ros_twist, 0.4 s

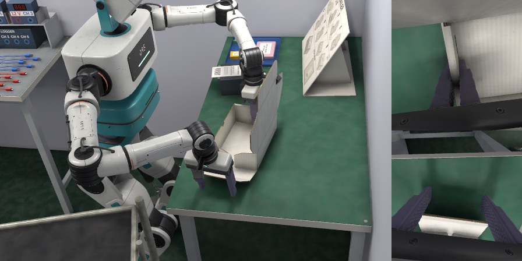R 444 -280 43, 3 23 -97, -99 11 -1, 90. L 487 94 19, 0 0 -100, -11 -99 0, 9. Base. Camera 814 -1303 1118, -29 73 -61, 95 28 -12

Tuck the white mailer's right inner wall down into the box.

right_twist: {linear: {x: 0.012, y: 0.119, z: -0.028}, angular: {x: 0.05, y: -0.02, z: 0.00}}
right_gripper: {position: 0.090}
left_twist: {linear: {x: 0.001, y: 0.000, z: -0.008}, angular: {x: 0.02, y: 0.01, z: 0.01}}
left_gripper: {position: 0.000}
cmd_vel: {linear: {x: 0.000, y: 0.000}, angular: {z: -0.002}}
